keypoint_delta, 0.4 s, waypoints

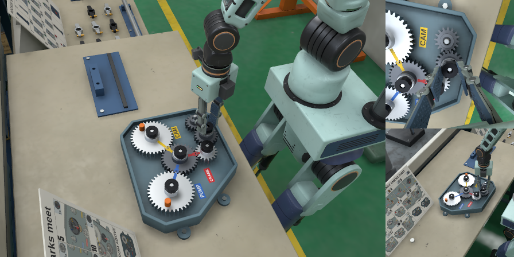R 90 727 653, 0 100 0, 71 -1 70, 32. Base. Camera 828, 5 75 65, 100 -7 0

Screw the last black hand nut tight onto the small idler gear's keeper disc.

R500500500510500510490500490
